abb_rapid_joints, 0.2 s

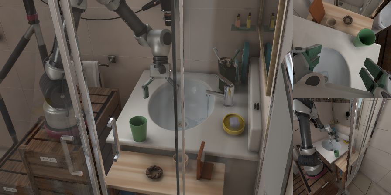R joints -41 18 128 -25 52 -32, 641 62 135, 4 -41 -91, -100 -4 -3, 112. Camera 925 -1038 878, -25 80 -54, 96 25 -7
MoveAbsJ [-41.5,17.7,128.0,-25.4,51.7,-31.6], vmax, fine, tool0;
g_MoveTo 111.9;

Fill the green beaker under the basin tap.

MoveAbsJ [-40.9,16.7,132.1,-24.0,55.2,-26.0], vmax, fine, tool0;
